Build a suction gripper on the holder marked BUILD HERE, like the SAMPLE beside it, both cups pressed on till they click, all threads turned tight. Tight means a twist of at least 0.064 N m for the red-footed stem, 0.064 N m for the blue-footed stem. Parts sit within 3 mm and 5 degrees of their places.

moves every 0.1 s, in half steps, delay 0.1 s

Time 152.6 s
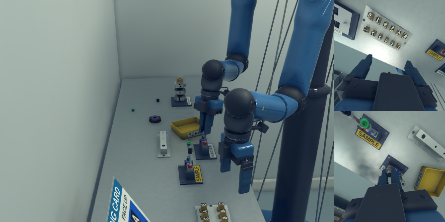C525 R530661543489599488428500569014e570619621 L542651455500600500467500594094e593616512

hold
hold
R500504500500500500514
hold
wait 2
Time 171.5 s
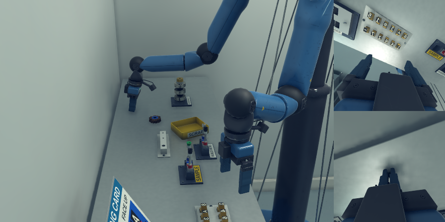C525 R452685648483599501509500600009e541613639 L542651455500600500467500594094e593616512

R528462467500488500500
R547464443500480500500
R559466429500474500500
R564468423500472500500
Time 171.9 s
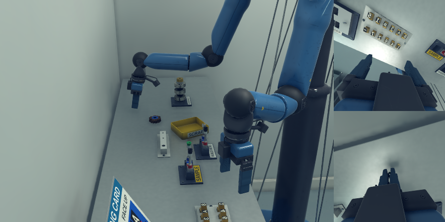C525 R458678641483599500501500600009e548616637 L541651455500600500467500594094e593616512

R566470422500472498500
R566472424500472498500
R564472423498472500500
R564474421498472500500
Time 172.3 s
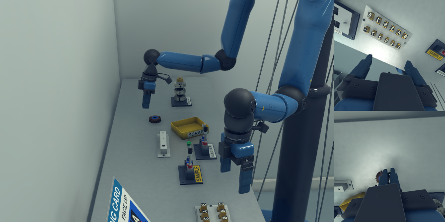C525 R472671624483599497480499598009e561619634 L542651455500600500467500594094e593616512

R566474422500472498500
R566474422500472498500
R566476422498472500500
R566476422498472500500
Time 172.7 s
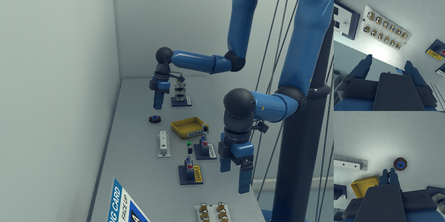C525 R484665609484599494462499593009e571620634 L541651455500600500467500594094e593616512

R564476421498472500500
R566478422500472498500
R564478421500472498500
R566478420498472500500
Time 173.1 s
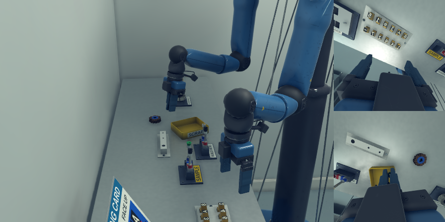C525 R501659590486599491441499581009e575621635 L542651455500600500467500594094e593616512

R566480420498472500500
R566482420498472498500
R566484420498474498500
R564486423500474500500
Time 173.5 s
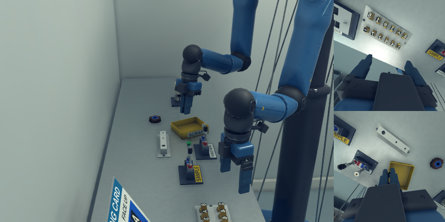C525 R515655572488599488426499567009e575620634 L542651455500600500467500594094e593616512

R555490434500476500500
R545496445498482498500
R531502460498488498500
R519504476500492500500
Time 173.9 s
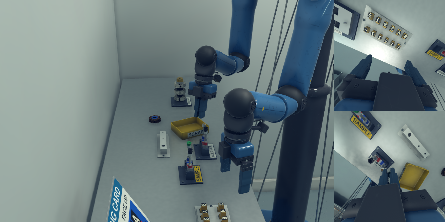C525 R527653558491599486416500554009e573620630 L542651455500600500467500594094e593616512

R509504489500494500500
hold
R500500498
hold
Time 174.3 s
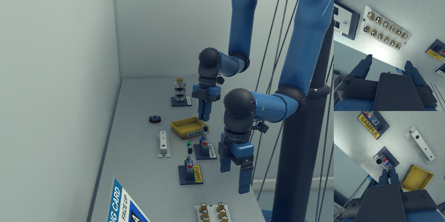C525 R530654555491599486413500550012e573620629 L542651455500600500467500594094e593616512

hold
hold
hold
R502508500
R502518500
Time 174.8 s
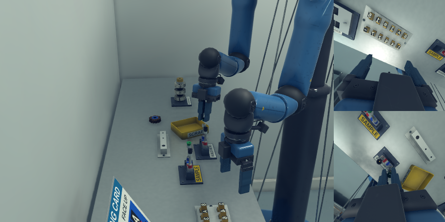C525 R530654554491599485413500550014e573620629 L542651455500600500467500594094e593616512

R500520500
R500516500
R500510500
hold
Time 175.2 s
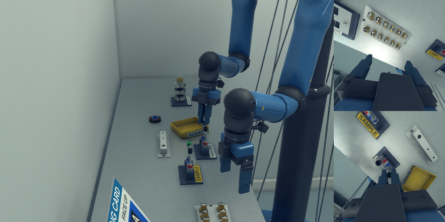C525 R530657554491599485413500550014e573620630 L542651455500600500467500594094e593616512

hold
R502508502
R502510500
R502514500
R502518502
R502520502
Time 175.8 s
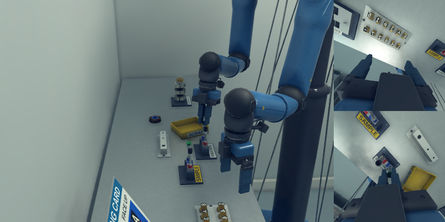C525 R530657554491598485413499550014e573620630 L542651455500600500467500594094e593616512

R502522500
hold
hold
R502512500
R502504502
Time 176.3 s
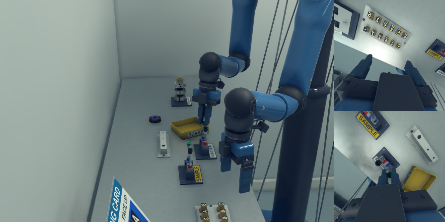C525 R530658554490598485413499550014e573620630 L542651455500600500467500594094e593616512

R502498500
R502494500
hold
hold
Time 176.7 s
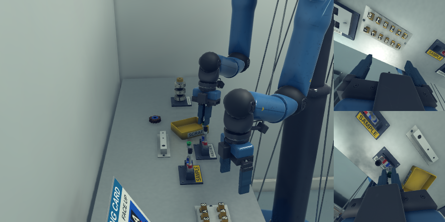C525 R530657554491599486413500550014e573620630 L541652455500600500467500594094e593616512

hold
hold
R500498500
hold
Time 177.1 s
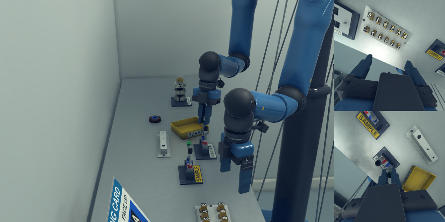C525 R530657554491599485413499550014e573620630 L541651455500600500467500594094e593616512

hold
hold
R502502500
R502506500
hold
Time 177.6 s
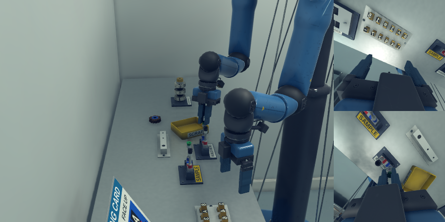C525 R530657554491599485413500550014e573620630 L542651455500600500467500594094e593616512

hold
hold
R500500500500500498514
hold
hold
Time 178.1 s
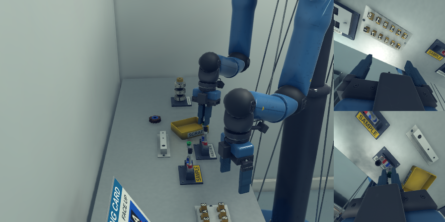C525 R530658554492599486413500550014e573620630 L541651455500600500467500594094e593616512

hold
hold
hold
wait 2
R502486502
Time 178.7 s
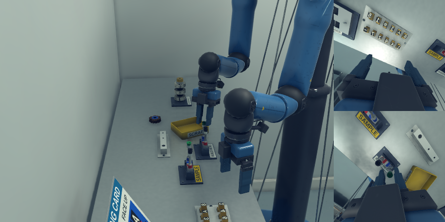C525 R530658554492599486413500550028e573620630 L542651455500600500467500594094e593616512

R505470509498500502500
R517460528496500503500
R530460552496500503500
R538466567494500503500
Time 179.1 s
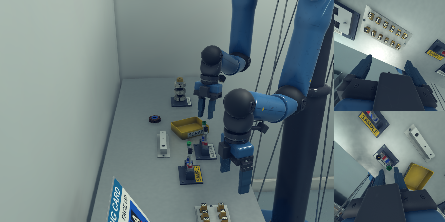C525 R532651558490598484413500550028e575620632 L541652455500600500467500594094e593616512

R541474572494500503500
R536484563
R528494550498500502500
R518504532498500502500
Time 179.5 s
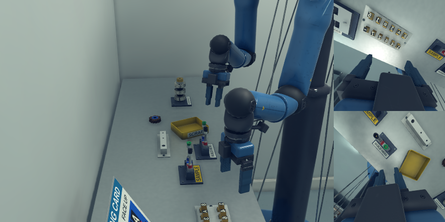C525 R540646573488597480413500550028e583620647 L542651455500600500467500594094e593616512

R512510520
R505508509
R502502502
hold
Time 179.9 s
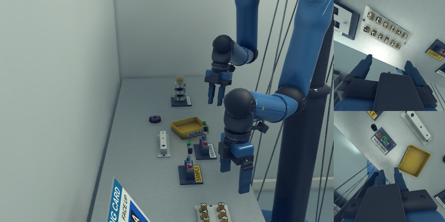C525 R543647576488597479413500550028e587618654 L542651455500600500467500594094e593616512

hold
hold
hold
hold
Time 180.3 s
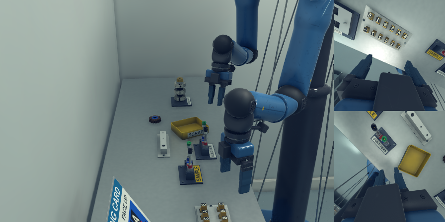C525 R543647577488597479413500550028e587618654 L542651455500600500467500594094e593616512

hold
hold
hold
hold
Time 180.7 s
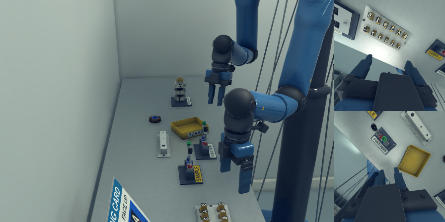C525 R543647577488597479413500550028e587618654 L542651455500600500467500594094e593616512

done
